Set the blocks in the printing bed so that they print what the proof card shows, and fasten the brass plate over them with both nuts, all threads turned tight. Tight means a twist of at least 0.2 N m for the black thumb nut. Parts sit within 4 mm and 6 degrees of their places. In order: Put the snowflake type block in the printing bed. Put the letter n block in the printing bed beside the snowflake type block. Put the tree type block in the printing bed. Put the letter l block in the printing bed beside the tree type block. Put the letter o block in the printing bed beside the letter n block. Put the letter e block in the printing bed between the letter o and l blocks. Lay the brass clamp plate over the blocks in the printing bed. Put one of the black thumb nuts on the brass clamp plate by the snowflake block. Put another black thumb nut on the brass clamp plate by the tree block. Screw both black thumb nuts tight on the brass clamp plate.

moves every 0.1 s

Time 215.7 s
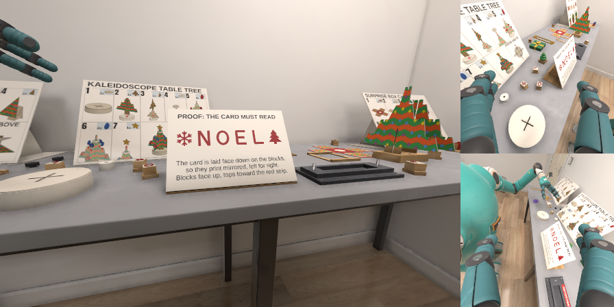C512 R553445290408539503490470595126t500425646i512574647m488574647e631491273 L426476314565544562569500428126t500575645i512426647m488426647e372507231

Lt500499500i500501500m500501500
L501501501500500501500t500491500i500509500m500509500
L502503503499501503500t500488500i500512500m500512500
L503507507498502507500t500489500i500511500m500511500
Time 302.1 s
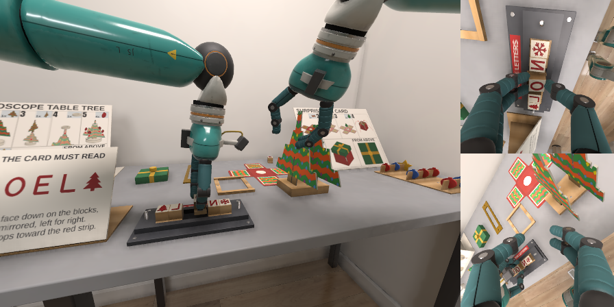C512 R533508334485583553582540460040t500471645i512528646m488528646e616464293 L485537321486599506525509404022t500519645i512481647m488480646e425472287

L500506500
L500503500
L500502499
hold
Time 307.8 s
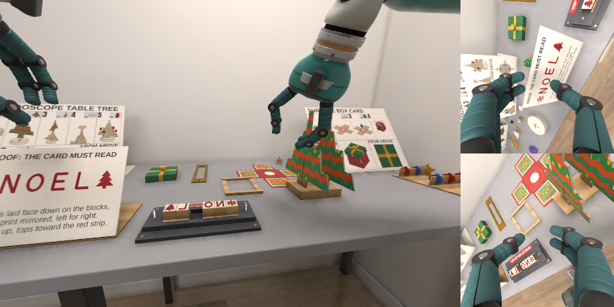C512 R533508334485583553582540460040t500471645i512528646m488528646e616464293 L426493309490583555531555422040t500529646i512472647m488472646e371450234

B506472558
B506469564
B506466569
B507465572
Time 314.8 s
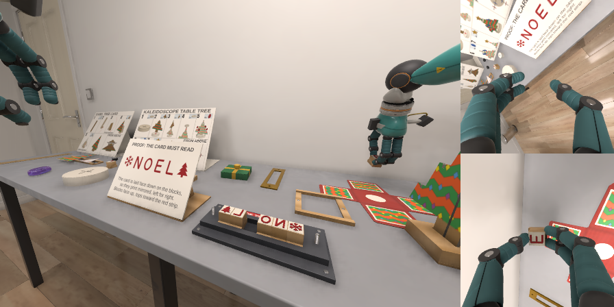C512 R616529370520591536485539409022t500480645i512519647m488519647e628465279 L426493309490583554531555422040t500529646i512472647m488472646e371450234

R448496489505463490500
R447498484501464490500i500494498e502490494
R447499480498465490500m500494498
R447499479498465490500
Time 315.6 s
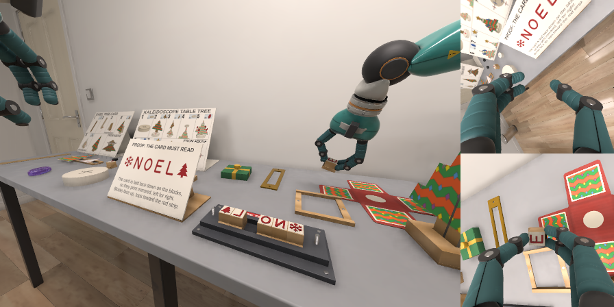C512 R569528353501588548582527450022t500480645i512519647m488519647e628463279 L426493309490583554531555422040t500529646i512472647m488472646e371450234

R447501478501466489500e489508517
R448500478502467489500
R448500477503466489500
R449501477504466489500
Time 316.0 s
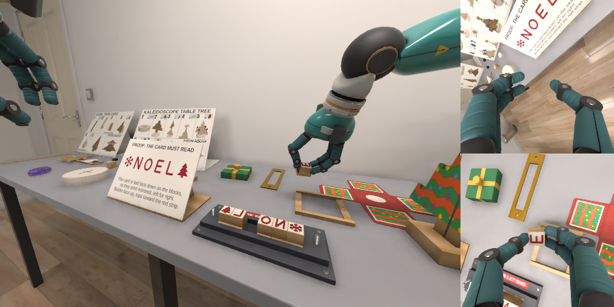C512 R547528343490587549599512498022t500480645i512519646m488519647e622467287 L426493309490583554531555422040t500529646i512472647m488472646e371450234

R449501477505466489500t500508497i500494498
R449500475503465488500
R452501473501465486500e469508528
R457502470497465485500i500493498m500493497
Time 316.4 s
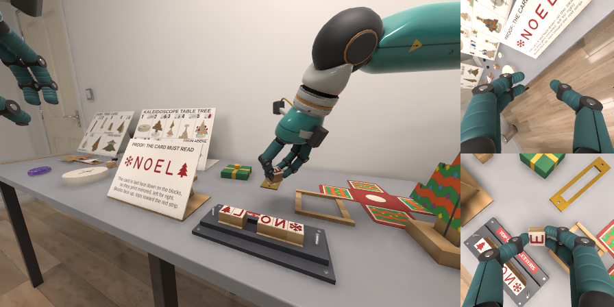C512 R527528333483587546590495543022t500480645i512519646m488519647e611472297 L426493309490583554531555422040t500529646i512472647m488472646e371450234

R462503467493465484500t500509497
R470503467490467485500m500492497
R477504468487469487500t500510497i500492498
R485503475487476490500
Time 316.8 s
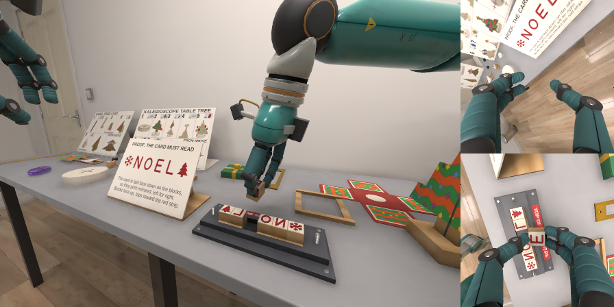C512 R513530316486597521552489585022t500480645i512519647m488519646e597473307 L426493309490583554531555422040t500529646i512472647m488472646e371450234

R491503481489483493500m500491498
R495502488493490496500
R498501494496495498500
R499500498498498499500t500509497i500493498m500492498
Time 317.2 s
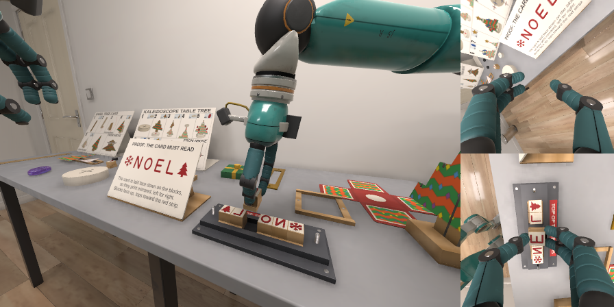C512 R511530312489599510539495592022t500480645i512519647m488518647e592473309 L426493309490583554531555422040t500529646i512472647m488472646e371450234

Rt500508497m500493497
R500500500i500494498
Rt500507498m500494498
hold
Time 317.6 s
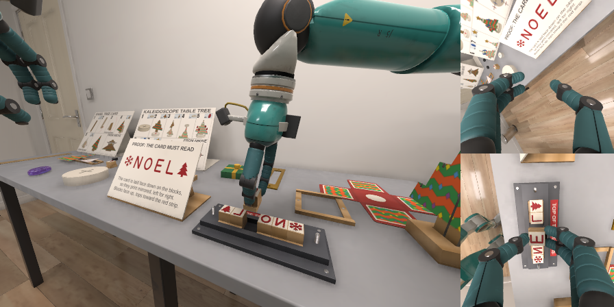C512 R511530311489599510539495592022t500480645i512519647m488519646e592473309 L426493309490583554531555422040t500529646i512472647m488472646e371450234

Rt500508497i500493498m500493498
hold
Ri500494498
hold
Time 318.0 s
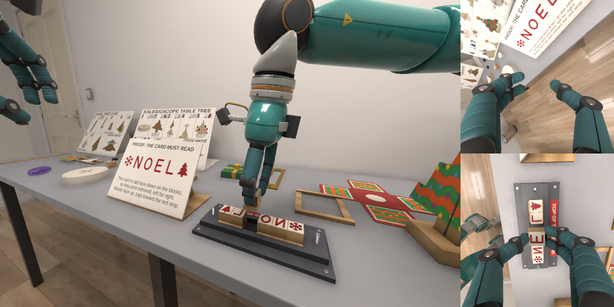C512 R511530312489599510539495592022t500480645i512519647m488519647e592473309 L426493309490583554531555422040t500529646i512472647m488472646e371450234

R500506500501499499500
R499513501501498498500t500509497i500493498
R499515500m500492498
R500512500
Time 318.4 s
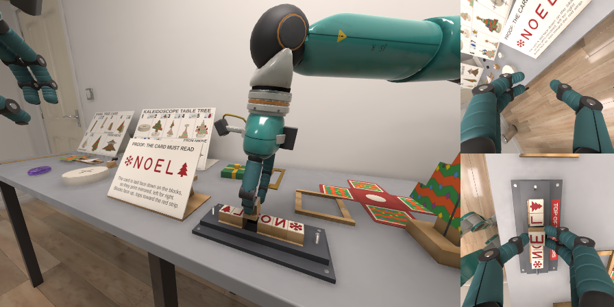C512 R511535312491599511537493593022t500480645i512519647m488519647e591475310 L426493309490583554531555422040t500529646i512472647m488472646e371450234

R500510500500499500500
R500509500
R500508500
R500506500
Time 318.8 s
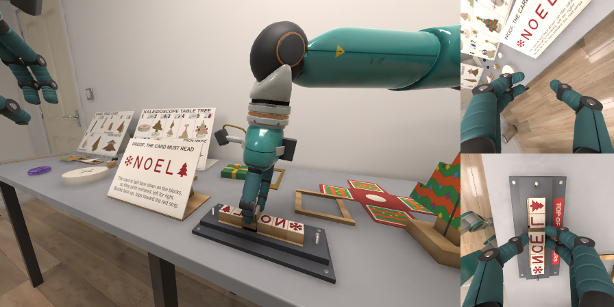C512 R511539312491599511537493593022t500480645i512519647m488519647e591478310 L426493309490583554531555422040t500529646i512472647m488472646e371450234

R500504500
R500503499t500508498m500493498
R499502499
R499501498499500501500i500494498
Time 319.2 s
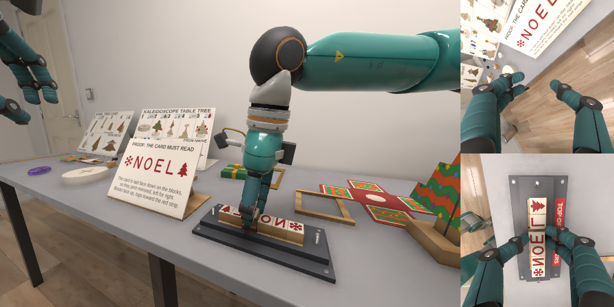C512 R510540311491599511537493593022t500480645i512519647m488519647e591479310 L426493309490583554531555422040t500529646i512472647m488472646e371450234

R500501500495500502500
R501502502492500503500t500507498m500494498
R501504502492500504500t500506498
R501505502493500504500i500495499
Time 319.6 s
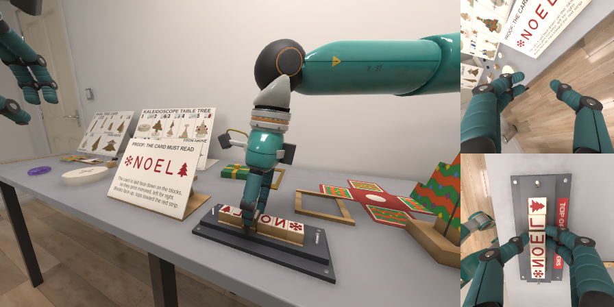C512 R511541312486599500537505593022t500480645i512520647m488519647e593479308 L426493309490583554531555422040t500529646i512472647m488472646e371450234

R501504502495500502500t500505498e504499498
R501503502
R500502501499500500500
R500503500
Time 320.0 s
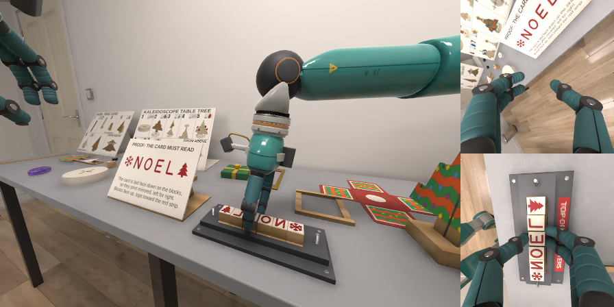C512 R511543312485599497537509593022t500480645i512519647m488519647e594480308 L426493309490583554531555422040t500529646i512472647m488472646e371450234

Rt500508498i500494498
Rt500508497m500494498
Rt500509497
hold
Rt500507498i500495499m500495499
Rt500503499i500498499m500498499
Rt500499500i500501500m500501500
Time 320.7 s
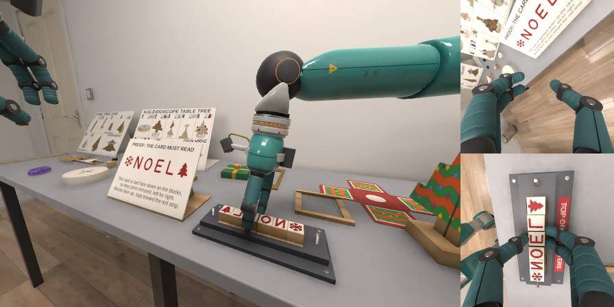C512 R511543312485599497537509593023t500479645i512519647m488518646e594480308 L426493309490583554531555422040t500529646i512472647m488472646e371450234

Rt500498500i500502500m500502500
Rt500497500i500503500m500503500
Rt500496500i500504500m500505500
Rt500493500i500507500m500510501
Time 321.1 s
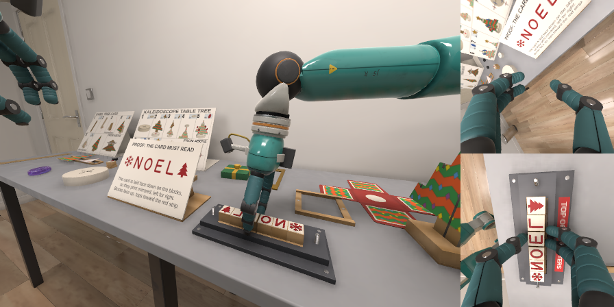C512 R511543312485599497537509593029t500475645i512523647m488520645e594480308 L426493309490583554531555422040t500529646i512472647m488472646e371450234

Rt500495500m500512501
Rm500512501
Rm500511501
Rm500509501
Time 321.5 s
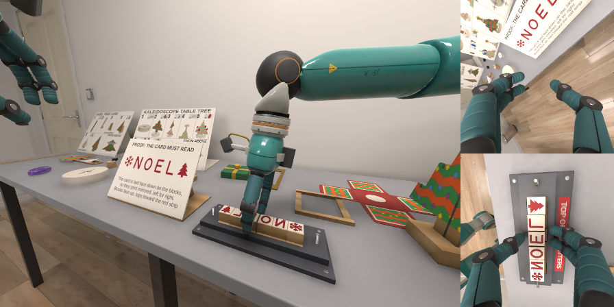C512 R511543312485599497537509593040t500471645i512528647m488528646e594480308 L426493309490583554531555422040t500529646i512472647m488472646e371450234

R500496500m500508502
R500489500
R500475500502500498500m500497500
R500465499504501494500m500494500
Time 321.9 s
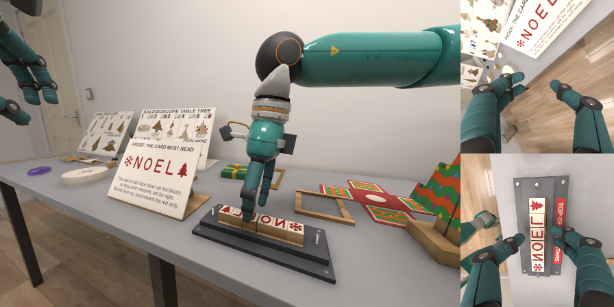C512 R511535312487599499537506593042t500471645i512528647m488533647e594477308 L426493309490583554531555422040t500529646i512472647m488472646e371450234

R499465500504501491500m500494499
R498472500502500490500
R499482500500500492500
R500491500498500496500m500499500
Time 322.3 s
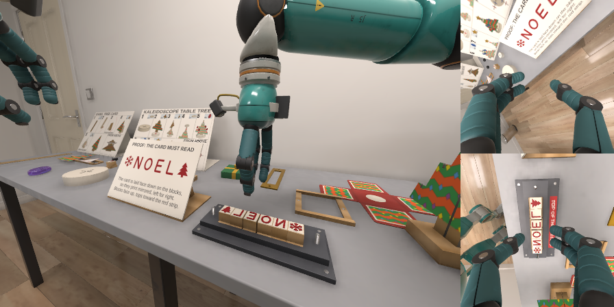C512 R511525312499600502538499593040t500471645i512528647m488529646e587469311 L426493309490583554531555422040t500529646i512472647m488472646e371450234

R500497500
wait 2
R500500500
Rt500495501i500505501m500505501
Rt500482504i500518503m500518503
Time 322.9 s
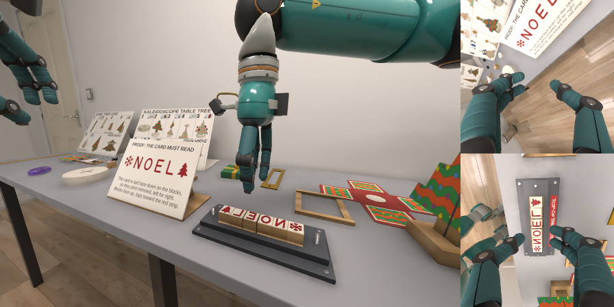C512 R511524312500600500538500593041t500470646i512528647m488529647e586469312 L426493309490583554531555422040t500529646i512472647m488472646e371450234

Rt500468504i500530503m500534503
Rt500463500i500539499m500537500
Rt500469496i500528497
Rt500483496i500519496m500517496
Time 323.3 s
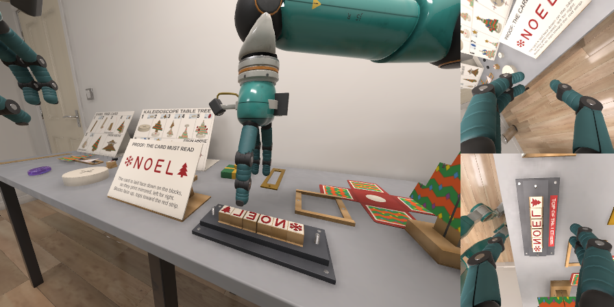C512 R511524312500600500538500593116t500433648i512566649m488566649e586469312 L426493309490583554531555422040t500529646i512472647m488472646e371450234

Rt500491498
Rt500497499
Rt500502500i500498500m500499500
R501498503502502500500t500512500i500489500m500489500
